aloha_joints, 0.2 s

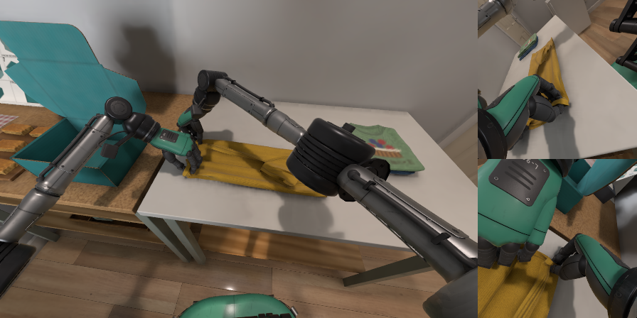R joints 86 -8 -63 35 76 -69 -40, 623 107 16, -4 -12 -99, 25 96 -13, 0, tips 15 35 126, 20 49 125, 4 52 125, -12 47 122, -27 49 109. L joints 50 36 -33 93 88 -88 -61, 500 118 17, -1 -11 -99, 11 99 -11, 4, tips 15 -39 123, 21 -59 125, 4 -59 125, -12 -54 121, -28 -56 109. Torso joints 180. Base. Camera 173 -6 422, 66 -5 -75, -6 -100 1
[0.880, 0.620, -0.569, 1.622, 1.540, -1.540, -1.062, 0.05, 0.015, -0.039, 0.123, 0.021, -0.059, 0.125, 0.004, -0.059, 0.125, -0.012, -0.054, 0.121, -0.028, -0.056, 0.109, 1.496, -0.134, -1.106, 0.610, 1.334, -1.209, -0.705, 0.00, 0.015, 0.035, 0.126, 0.020, 0.049, 0.125, 0.004, 0.052, 0.125, -0.012, 0.047, 0.122, -0.027, 0.049, 0.109, 0.180, 0.000, 0.000, 0.000]

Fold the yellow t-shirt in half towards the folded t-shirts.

[0.889, 0.623, -0.572, 1.636, 1.534, -1.549, -1.045, 0.00, 0.018, -0.056, 0.116, 0.020, -0.048, 0.121, 0.004, -0.054, 0.123, -0.012, -0.053, 0.121, -0.028, -0.056, 0.109, 1.491, -0.107, -1.100, 0.659, 1.333, -1.216, -0.687, 0.00, 0.018, 0.063, 0.116, 0.020, 0.037, 0.120, 0.005, 0.046, 0.123, -0.012, 0.047, 0.122, -0.028, 0.049, 0.109, 0.180, 0.000, 0.000, 0.001]
